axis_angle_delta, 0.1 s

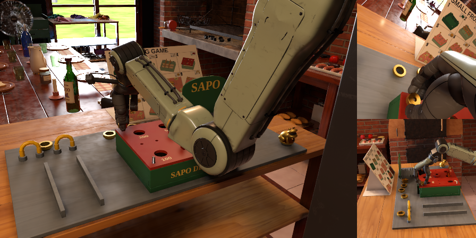R 631 208 116, 0 1 -100, 99 -12 0, 19, tips 20 36 149, 31 73 150, 8 74 150, -13 52 68. Base. Camera -285 308 522, 88 -27 -39, -28 -96 3

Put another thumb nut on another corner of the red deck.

position: 0.0 0.0 0.0; rotation: -0.03 0.00 -1.00 17.7; gripper: 0.4; thumb: 0.3 1.2 -0.3; index: -0.2 -0.7 -0.2; middle: 0.0 -0.5 -0.2; ring: 0.0 -0.1 0.0
base: 0.0 0.0 0.0
